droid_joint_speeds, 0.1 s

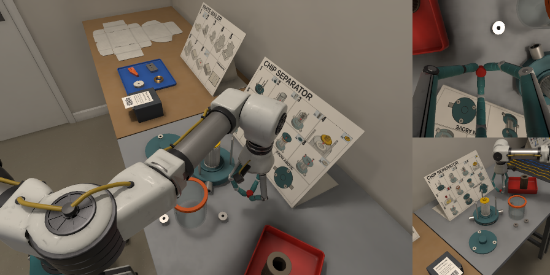R joints 88 45 -88 76 87 -88 -57, 685 -357 77, 1 0 -100, 4 100 0, 12, tips 0 -12 198, 10 6 199, -12 6 198. Torso joints 373. Base. Camera 421 -658 705, 28 64 -72, 91 -41 -1

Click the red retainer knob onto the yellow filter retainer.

[0.24, -0.08, 0.15, 0.18, 0.11, -0.35, 0.27, 1.00, 0.000, 0.000, 0.000, 0.000, 0.000, 0.000, 0.000, 0.000, 0.000, 0.000, 0.000, 0.000, 0.00]
